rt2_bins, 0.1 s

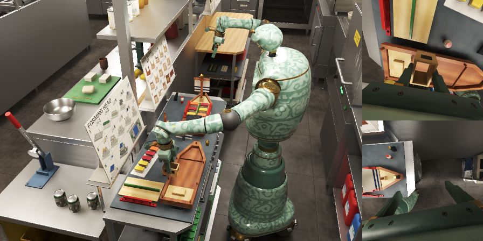R 427 -400 1179, 25 4 -97, 18 -98 0, 110. L 442 585 1013, -15 2 -99, -1 -100 -2, 45. Base. Camera 76 1694 2081, 22 -79 -57, -97 -26 -2

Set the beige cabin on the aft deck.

0 128 128 128 128 128 128 0 116 143 128 127 129 128 173 128 128 128
